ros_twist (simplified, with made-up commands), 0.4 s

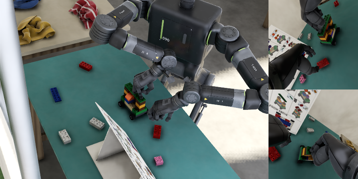R 329 -14 128, 0 -1 -100, 73 -68 1, 0, tips 21 44 80, 18 45 124, 6 43 74, -10 40 66, -22 39 60. L 371 112 103, 0 0 -100, -40 91 0, 45, tips 15 -17 124, 24 -77 126, 6 -76 126, -10 -40 66, -22 -40 59. Base. Camera 1445 511 1341, -65 -33 -69, -52 85 8

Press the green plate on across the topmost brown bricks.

right_twist: {linear: {x: -0.003, y: -0.002, z: -0.016}, angular: {x: 0.00, y: 0.00, z: 0.00}}
right_gripper: {position: 0.000}
right_thumb: {thumb_x: 0.000, thumb_y: 0.000, thumb_z: 0.000}
right_index: {index_x: 0.003, index_y: -0.002, index_z: -0.001}
right_middle: {middle_x: 0.000, middle_y: 0.000, middle_z: 0.000}
right_ring: {ring_x: 0.000, ring_y: 0.000, ring_z: 0.000}
right_little: {little_x: 0.000, little_y: 0.000, little_z: 0.000}
left_twist: {linear: {x: -0.002, y: 0.000, z: 0.001}, angular: {x: 0.00, y: 0.00, z: 0.00}}
left_gripper: {position: 0.045}
left_thumb: {thumb_x: 0.000, thumb_y: 0.000, thumb_z: 0.000}
left_index: {index_x: 0.000, index_y: 0.000, index_z: 0.000}
left_middle: {middle_x: 0.000, middle_y: 0.000, middle_z: 0.000}
left_ring: {ring_x: 0.000, ring_y: 0.000, ring_z: 0.000}
left_little: {little_x: 0.000, little_y: 0.000, little_z: 0.000}
cmd_vel: {linear: {x: 0.000, y: 0.000}, angular: {z: 0.000}}
